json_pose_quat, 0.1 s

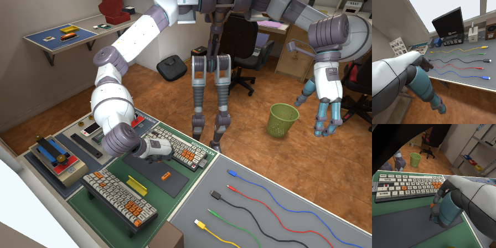R 695 -347 52, -12 -4 -99, -21 98 -2, 1, tips 24 42 133, 27 72 136, 9 55 82. L 731 162 290, 0 0 -100, -100 0 0, 119, tips 21 14 152, 30 -130 154, 6 -130 154. Base. Camera 1177 -274 722, -71 5 -70, 8 100 -1
{"right": {"position": [0.695, -0.347, 0.052], "rotation": [0.063, 0.106, -0.992, 0.016], "gripper": 0.001, "thumb": [0.024, 0.042, 0.133], "index": [0.027, 0.072, 0.136], "middle": [0.009, 0.055, 0.082]}, "left": {"position": [0.731, 0.162, 0.290], "rotation": [0.001, 0.707, -0.707, 0.000], "gripper": 0.119, "thumb": [0.021, 0.014, 0.152], "index": [0.030, -0.130, 0.154], "middle": [0.006, -0.130, 0.154]}, "base": [0.000, 0.000, 0.000]}

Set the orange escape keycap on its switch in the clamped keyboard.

{"right": {"position": [0.702, -0.303, 0.051], "rotation": [0.058, -0.068, -0.996, 0.000], "gripper": 0.000, "thumb": [0.025, 0.047, 0.132], "index": [0.028, 0.068, 0.134], "middle": [0.009, 0.054, 0.082]}, "left": {"rotation": [0.000, 0.707, -0.707, 0.000]}}
